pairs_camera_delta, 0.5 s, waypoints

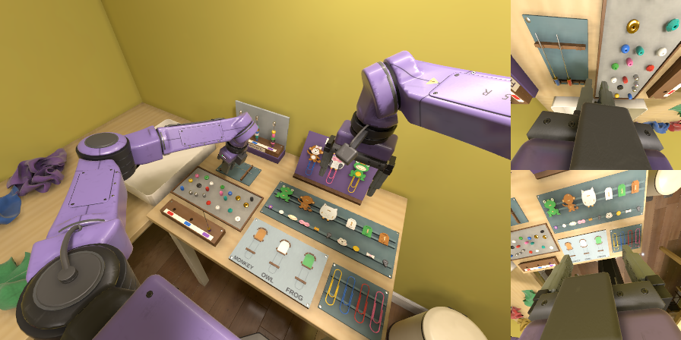R 198 18 481, 0 68 74, 85 39 -36, 94. L -101 -9 806, -30 54 79, -60 54 -60, 16. Base. Camera 653, 0 -68 -74

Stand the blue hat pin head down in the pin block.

R: position x=+0 y=+0 z=+0 | L: position x=+24 y=-48 z=+41 rotation rx=+15.1 ry=-15.1 rz=+7.5 | base forward=+0 left=+0 turn_left=+0.0
